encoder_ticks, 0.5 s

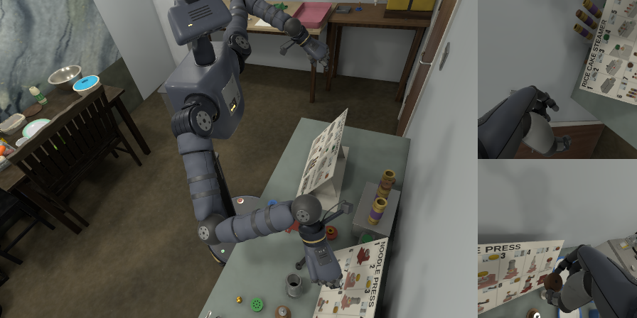R joints 25 46 -2 102 17 -103 54, 524 -505 1167, 0 0 -100, 56 -83 0, 19, tips 15 23 124, 15 69 125, 6 45 63, -10 42 56, -22 42 51. L joints 47 110 -51 138 67 -42 8, 399 399 1241, 22 36 -91, -85 53 0, 32, tips 15 -15 124, 15 -79 126, 6 -43 74, -10 -41 66, -22 -39 59. Torso joints 908. Base. Camera 489 -782 1963, -31 60 -74, 94 29 -15
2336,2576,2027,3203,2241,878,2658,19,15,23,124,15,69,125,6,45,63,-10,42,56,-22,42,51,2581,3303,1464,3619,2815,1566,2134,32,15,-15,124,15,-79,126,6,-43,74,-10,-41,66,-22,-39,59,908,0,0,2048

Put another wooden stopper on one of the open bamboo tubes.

2475,2435,1861,3134,2134,851,2703,4,16,32,122,16,59,123,6,45,63,-11,42,56,-21,41,51,2581,3304,1464,3619,2816,1567,2133,31,16,-15,124,15,-79,126,6,-43,73,-10,-41,66,-22,-39,60,908,0,0,2048
